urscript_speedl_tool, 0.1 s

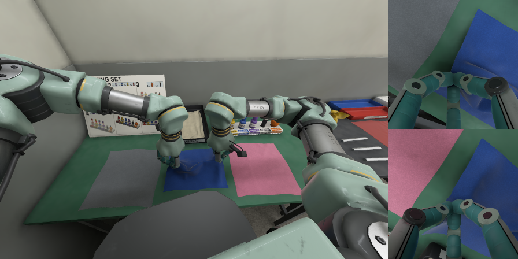R 106 441 305, 13 99 0, -99 13 -11, 0, tips 0 -6 147, 6 1 147, -6 5 146. L -93 440 282, -13 99 -1, 39 6 92, 0, tips 0 7 144, 5 -2 145, -10 -5 144. Base. Head -17 43. Camera 506, 0 69 73, 100 0 0

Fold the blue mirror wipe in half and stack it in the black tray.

speedl(in_tool([-0.001, -0.010, -0.072, -0.04, 0.00, 0.00]), a=5) # right
rq_move(190) # right
set_thumb([0.000, 0.000, 0.000]) # right
set_index([0.000, 0.000, 0.000]) # right
set_middle([0.000, 0.000, 0.000]) # right
speedl(in_tool([0.010, 0.002, -0.067, -0.01, -0.04, 0.00]), a=5) # left
rq_move(255) # left
set_thumb([0.000, 0.000, 0.000]) # left
set_index([0.000, 0.000, 0.000]) # left
set_middle([0.000, 0.000, 0.000]) # left
set_base([0.000, 0.000, 0.00])
set_head([0.00, 0.00])
